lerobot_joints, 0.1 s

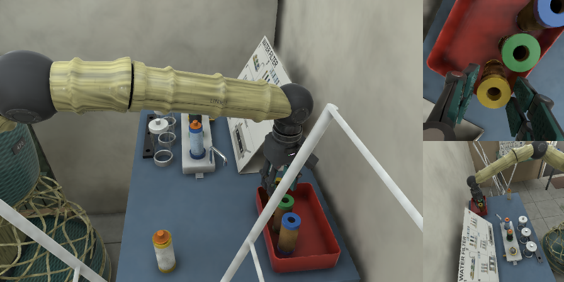R joints 123 8 29 57 -29 -73 83, 967 -124 116, -1 1 -100, -89 -46 0, 49. Torso joints 441. Camera 870 -714 721, -9 77 -63, 100 9 -3
{"j1.pos": 122.5, "j2.pos": 7.7, "j3.pos": 29.5, "j4.pos": 57.0, "j5.pos": -29.3, "j6.pos": -72.9, "j7.pos": 83.1, "grip.pos": 43, "t1.pos": 440.7}

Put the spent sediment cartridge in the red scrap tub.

{"j1.pos": 122.5, "j2.pos": 7.7, "j3.pos": 29.5, "j4.pos": 57.0, "j5.pos": -29.3, "j6.pos": -72.9, "j7.pos": 83.1, "grip.pos": 48, "t1.pos": 440.6}
